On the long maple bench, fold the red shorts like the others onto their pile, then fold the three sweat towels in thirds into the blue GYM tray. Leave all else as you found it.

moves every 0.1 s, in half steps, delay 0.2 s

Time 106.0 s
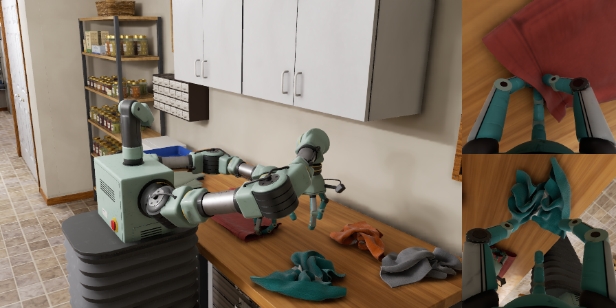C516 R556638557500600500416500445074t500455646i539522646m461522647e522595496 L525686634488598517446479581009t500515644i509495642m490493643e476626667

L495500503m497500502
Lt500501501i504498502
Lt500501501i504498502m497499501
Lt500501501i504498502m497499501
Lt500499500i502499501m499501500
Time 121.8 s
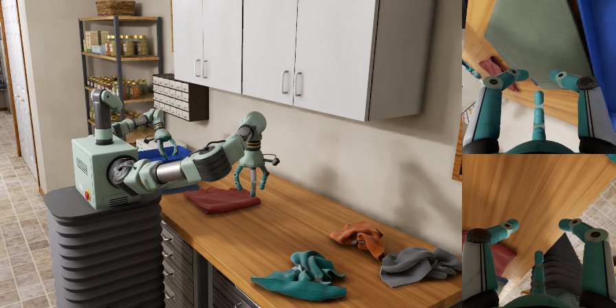C516 R515637620500600500417500445074t500455646i539522646m461522647e482595559 L412663811532581452454558567041t500529647i525486646m475486647e345626788

L500508483513500508500t500516500i514492500m486492500
L502516474522500514500
L502520467527500518500
L503522462531500520500
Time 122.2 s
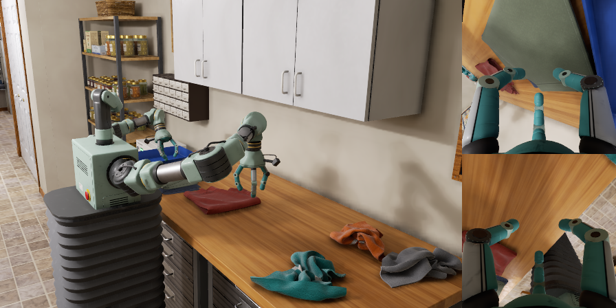C516 R515637620500600500417500445074t500455646i539522646m461522647e482595559 L412664809529585456452553570059t500538647i532481647m468481647e343626788

L504522461533500519500
L505522462533502519500
L505524462531502520500
L504524463531500520500
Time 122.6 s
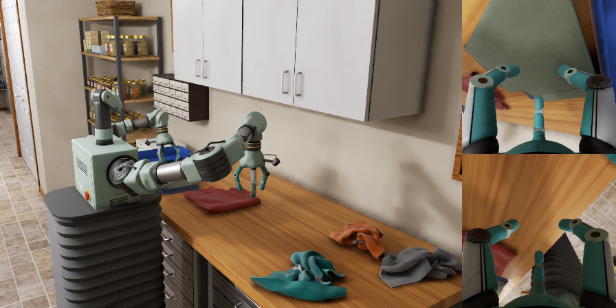C516 R515637619500600500417500445074t500455646i539522646m461522647e482595559 L413669803518595474447531579073t500545647i538478646m461478647e340627788

L504524463531500520500
L503520469526500516500
L502514474519500513500
L500506486510500508500
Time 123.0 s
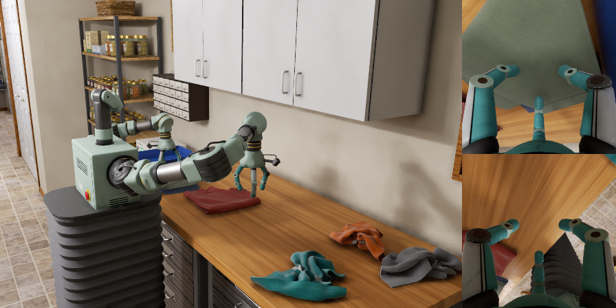C516 R515637619500600500417500445074t500455646i539522646m461522647e482595559 L413674797505600494445508583073t500545647i538478646m461478647e341627788

hold
hold
hold
hold
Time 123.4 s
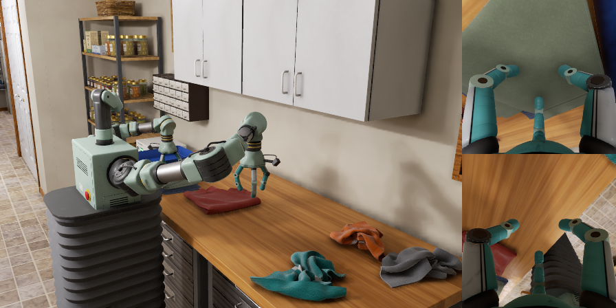C516 R515638619500600500417500445074t500455646i539522646m461522647e482595559 L414676795500600500445500583073t500545647i538478646m461478647e344627788

L497500500
L497504500
L497508500
L499510498
L499510498
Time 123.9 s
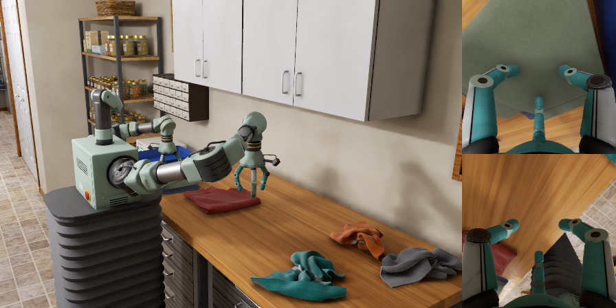C516 R515637619500600500417500445074t500455646i539522646m461522647e482595559 L413676795500600500445500583073t500545647i538478646m461478647e343627788

L499510498
L497510500
L497496500
hold
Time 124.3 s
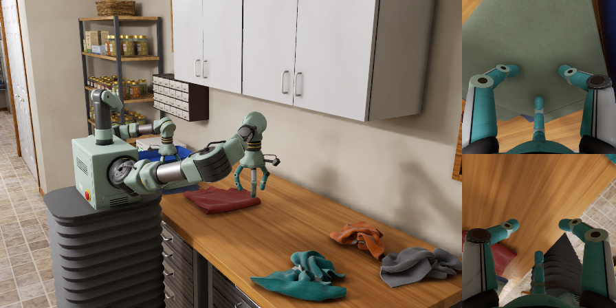C516 R515637619500600500417500445074t500455646i539522646m461522647e482595559 L414678795500600500445500583073t500545647i538478646m462478647e343628788

hold
hold
hold
hold
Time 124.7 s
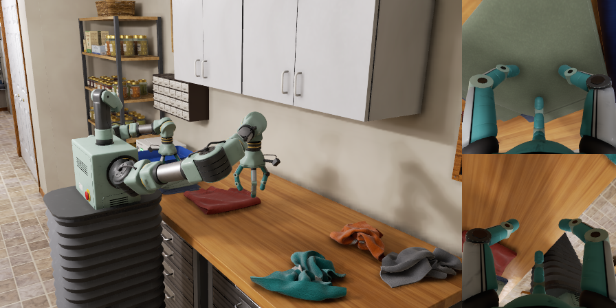C516 R515638619500600500417500445074t500455646i539522646m461522647e482595559 L413678795500600500445500583073t500545647i539478646m461478647e343628788

hold
L497498500
L497500500
hold
L498502497
L503500493500502500500
L506500491
L509500489m500499500
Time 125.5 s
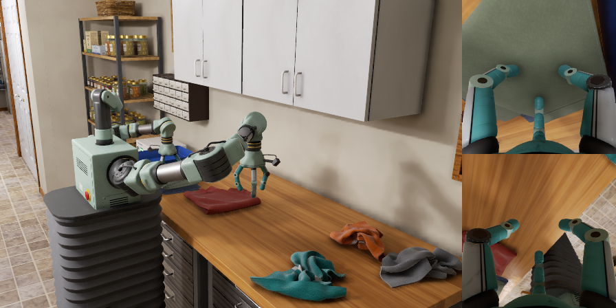C516 R515637619500600500417500445074t500455646i539522646m461522647e482595559 L413678795500600500445500583073t500545647i539478646m461478647e343628788

L509500489501502502500
L509500489501504502500i501499501
L509500489500504500500
L509500489m499498500
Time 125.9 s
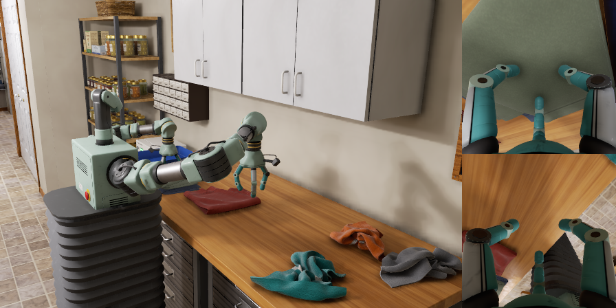C516 R515637619500600500417500445074t500455646i539522646m461522647e482595559 L415679794500600500446500584073t500545647i539478646m461478647e345628788

L508500490500502500500
L504500492i500497500m499500500
hold
hold
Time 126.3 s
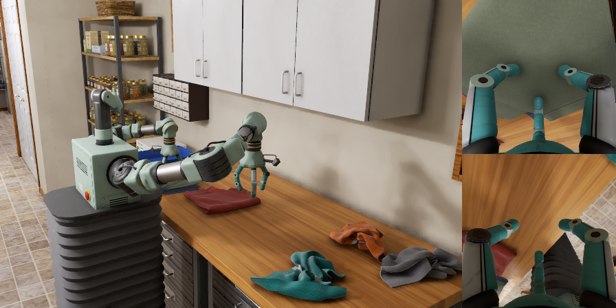C516 R515637619500600500417500445074t500455646i539522646m461522647e482595559 L417679792500600500447500585073t500545647i539479647m461477647e347628788

hold
L493492500t500505500i505496500m496497500
L484482501t500514500i514491500m487492500
L475470503t500521500i520488500m480488500
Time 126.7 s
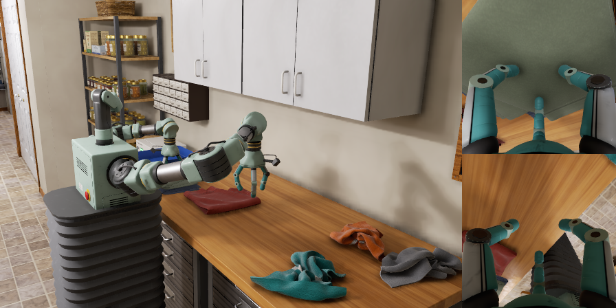C516 R515637619500600500417500445074t500455646i539522646m461522647e482595559 L417679791500600500448500585073t500545647i539477647m461478646e347628788

L467464501t500526500i522488500m477487500
L461466500t500524500i521489499m478487499
L457470498499500498500t500515500m486492499
L455476495496500498500t500507500
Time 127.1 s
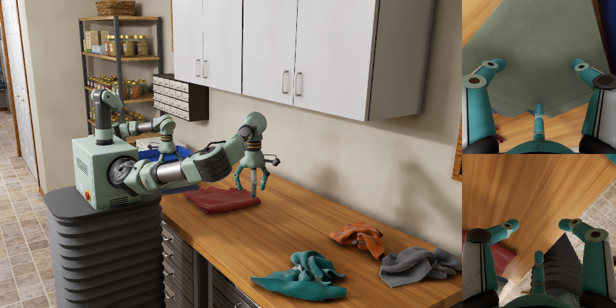C516 R515638619500600500417500445074t500455646i539522646m461522647e482595559 L413674792500600500448500585123t500569647i560464647m440465647e344626788

L452478494495498496500t500505499i502499500m498499500
L448480495492498496500t500503499
L443482496492498496500t500501500
L441486492492498496500
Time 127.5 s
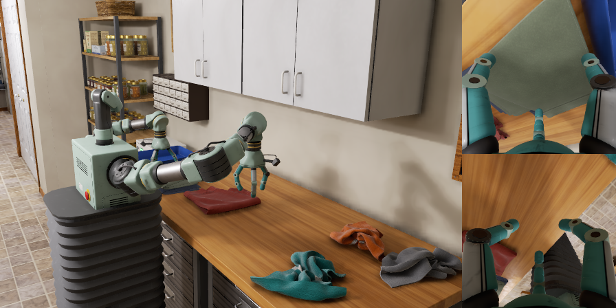C516 R515637619500600500417500445074t500455646i539522646m461522647e482595559 L404669791502600498447503585142t500582647i571459646m429459646e335624787

L443486491494498495500
L444488493494498495500
L447490493492498496500
L451492493493498497500
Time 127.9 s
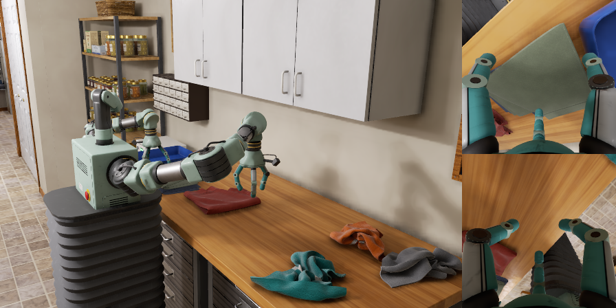C516 R515637619500600500417500445074t500455646i539522646m461522647e482595559 L394667790505600494446508584142t500582647i571459646m429459646e324624785

L455494492493498497500
L463502492495500496500
L468512493496500498500
L478522493
